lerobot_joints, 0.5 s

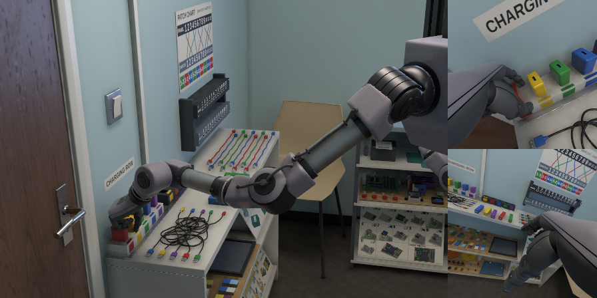R joints 10 -3 122 33 -88 -11, 498 -127 153, 8 40 -91, 86 44 26, 96, tips 15 -12 123, 26 105 124, 5 106 125, -16 106 122, -40 102 103. L joints 22 45 62 35 -53 29, 539 676 66, 14 -15 -98, -74 -68 0, 15, tips 21 -35 124, 25 -95 126, 5 -34 78, -11 -33 67, -26 -32 61. Torso joints 457. Base. Camera -758 1174 785, 80 -50 -34, -54 -84 -3
{"right_j1.pos": 9.5, "right_j2.pos": -2.9, "right_j3.pos": 122.1, "right_j4.pos": 33.3, "right_j5.pos": -88.0, "right_j6.pos": -11.4, "right_grip.pos": 100, "right_thumb_x.pos": 15.0, "right_thumb_y.pos": -12.1, "right_thumb_z.pos": 123.1, "right_index_x.pos": 25.9, "right_index_y.pos": 105.5, "right_index_z.pos": 124.4, "right_middle_x.pos": 5.0, "right_middle_y.pos": 106.4, "right_middle_z.pos": 125.3, "right_ring_x.pos": -16.1, "right_ring_y.pos": 106.2, "right_ring_z.pos": 121.7, "right_little_x.pos": -39.7, "right_little_y.pos": 102.0, "right_little_z.pos": 103.2, "left_j1.pos": 22.2, "left_j2.pos": 44.7, "left_j3.pos": 61.5, "left_j4.pos": 34.8, "left_j5.pos": -52.9, "left_j6.pos": 28.8, "left_grip.pos": 16, "left_thumb_x.pos": 20.8, "left_thumb_y.pos": -34.6, "left_thumb_z.pos": 124.5, "left_index_x.pos": 24.9, "left_index_y.pos": -95.1, "left_index_z.pos": 125.8, "left_middle_x.pos": 5.0, "left_middle_y.pos": -33.9, "left_middle_z.pos": 77.8, "left_ring_x.pos": -10.6, "left_ring_y.pos": -32.7, "left_ring_z.pos": 67.2, "left_little_x.pos": -25.9, "left_little_y.pos": -32.3, "left_little_z.pos": 61.0, "t1.pos": 457.0, "forward.pos": 0.0, "left.pos": 0.0, "turn_left.pos": 0.0}

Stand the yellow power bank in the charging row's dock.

{"right_j1.pos": 9.5, "right_j2.pos": -2.9, "right_j3.pos": 122.1, "right_j4.pos": 33.3, "right_j5.pos": -88.0, "right_j6.pos": -11.5, "right_grip.pos": 37, "right_thumb_x.pos": 21.1, "right_thumb_y.pos": 32.0, "right_thumb_z.pos": 124.8, "right_index_x.pos": 24.6, "right_index_y.pos": 87.4, "right_index_z.pos": 127.1, "right_middle_x.pos": 5.0, "right_middle_y.pos": 71.5, "right_middle_z.pos": 123.7, "right_ring_x.pos": -12.9, "right_ring_y.pos": 69.3, "right_ring_z.pos": 122.0, "right_little_x.pos": -32.7, "right_little_y.pos": 71.1, "right_little_z.pos": 111.4, "left_j1.pos": 22.2, "left_j2.pos": 44.7, "left_j3.pos": 61.4, "left_j4.pos": 35.1, "left_j5.pos": -52.8, "left_j6.pos": 28.7, "left_grip.pos": 15, "left_thumb_x.pos": 21.0, "left_thumb_y.pos": -34.1, "left_thumb_z.pos": 124.7, "left_index_x.pos": 24.7, "left_index_y.pos": -95.0, "left_index_z.pos": 125.9, "left_middle_x.pos": 5.0, "left_middle_y.pos": -33.8, "left_middle_z.pos": 74.8, "left_ring_x.pos": -10.2, "left_ring_y.pos": -32.6, "left_ring_z.pos": 67.5, "left_little_x.pos": -26.1, "left_little_y.pos": -31.9, "left_little_z.pos": 61.8, "t1.pos": 457.2, "forward.pos": -0.1, "left.pos": 0.0, "turn_left.pos": 0.0}
